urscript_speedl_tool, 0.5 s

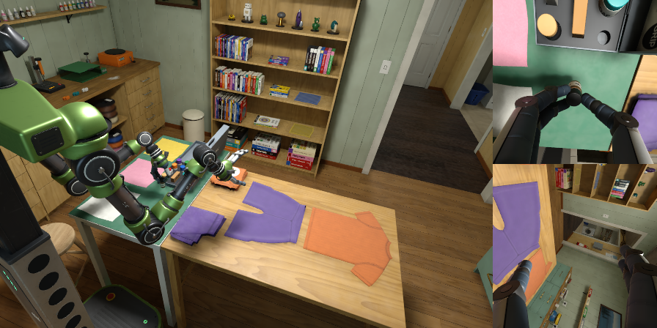R 33 775 1046, 68 31 66, -3 -89 46, 126, tips 0 -75 146, 12 74 147, -12 74 147. L -382 978 1186, -1 100 0, 94 0 -33, 13, tips 0 16 145, 12 -15 147, -12 -13 146. Base. Camera 1895, 3 58 81, 100 -6 0

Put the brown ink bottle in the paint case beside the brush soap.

speedl(in_tool([0.000, 0.000, 0.000, 0.00, 0.00, 0.00]), a=5) # right
rq_move(0) # right
set_thumb([0.000, 0.000, 0.000]) # right
set_index([0.000, 0.000, 0.000]) # right
set_middle([0.000, 0.000, 0.000]) # right
speedl(in_tool([0.136, 0.058, 0.007, 0.00, 0.00, 0.00]), a=5) # left
rq_move(254) # left
set_thumb([0.000, 0.000, 0.000]) # left
set_index([0.000, 0.000, 0.000]) # left
set_middle([0.000, 0.000, 0.000]) # left
set_base([0.000, 0.000, 0.000])
